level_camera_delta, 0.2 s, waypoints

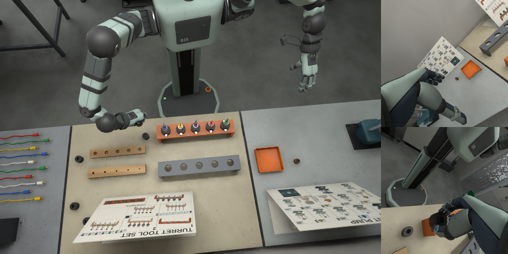R -232 882 343, 0 100 0, 74 0 67, 27, tips 13 19 104, 20 57 105, 5 58 105, -9 36 47. L 412 732 461, 0 100 0, -23 0 97, 81, tips 13 10 103, 18 -89 104, 3 -89 105, -11 -90 102. Base. Camera 1087, 0 94 34, 100 0 0

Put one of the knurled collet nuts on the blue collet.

R561476496501455500485t501515496i499492498m500493498r500500501 L501500500500500500500 B500500500
